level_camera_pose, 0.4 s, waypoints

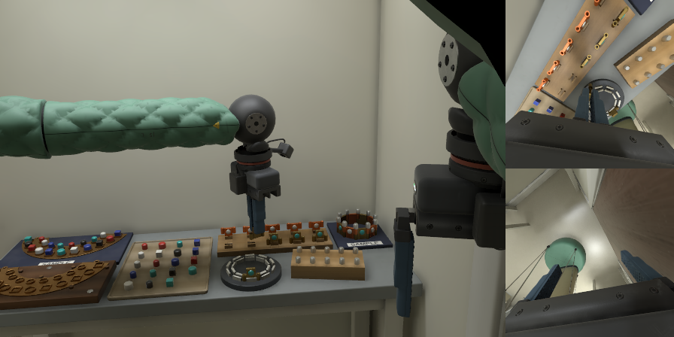R 180 238 332, 0 100 0, 97 0 -26, 110. L -12 362 793, 0 100 0, 47 0 -88, 6. Base. Camera 1256, -2 30 95, 100 6 0
R545559333500600500597500474110 L497591448500600500547500412006 B500500500

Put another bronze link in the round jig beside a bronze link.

L502591434500600500593500463000
